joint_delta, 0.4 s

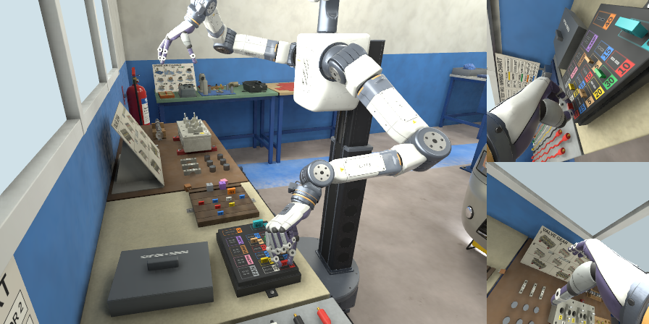R joints 100 24 -69 92 -115 99 -119, 594 -65 1262, 0 0 -100, 100 0 0, 96, tips 15 -12 123, 21 106 124, 4 106 125, -13 107 122, -28 104 102. L joints -34 46 23 109 14 -49 12, 376 593 854, -1 49 -87, -99 -13 -6, 3, tips 15 -36 123, 15 -63 125, 6 -45 62, -10 -43 56, -22 -42 51. Torso joints 763. Base. Camera 580 1132 1352, -17 -90 -39, -98 19 0

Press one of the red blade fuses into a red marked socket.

R500498500497500500499500t500500500 L494479509501482525506497t509464480i510544474m500500500r500500500l500500500 B500500500
